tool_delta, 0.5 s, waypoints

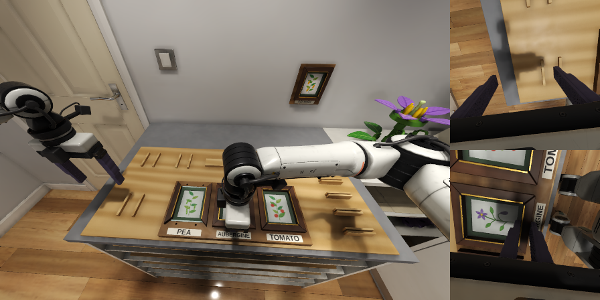R 27 455 175, 0 100 1, -5 1 -100, 19. L -393 388 284, 1 100 0, 100 -1 -5, 116. Base. Head 3 43. Camera 501, 0 68 73, 100 0 0

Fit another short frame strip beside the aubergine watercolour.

R500500508500500500489 L500501500501499501500 B500500500 E499498
